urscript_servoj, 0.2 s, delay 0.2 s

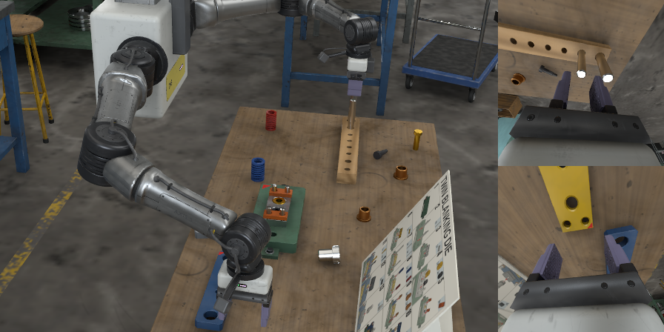R joints 83 85 -98 70 95 -75 -102, 395 -721 60, 0 0 -100, -100 7 0, 72. L joints 93 37 -94 92 93 -88 54, 570 191 161, 0 0 -100, 0 100 0, 34. Torso joints 318. Base. Camera 547 -1825 1003, -12 87 -49, 99 15 3
servoj([1.4421, 1.4908, -1.7141, 1.2229, 1.6601, -1.3102, -1.7833]) # right
rq_move(61) # right
servoj([1.6296, 0.6545, -1.6367, 1.6036, 1.6211, -1.5390, 0.9469]) # left
rq_move(164) # left
set_torso([0.318])
set_base([0.000, 0.000, 0.0000])

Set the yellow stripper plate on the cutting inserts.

servoj([1.5078, 1.3533, -1.9041, 0.8013, 1.8395, -1.2818, -2.0832]) # right
set_base([0.000, 0.000, -0.0001])
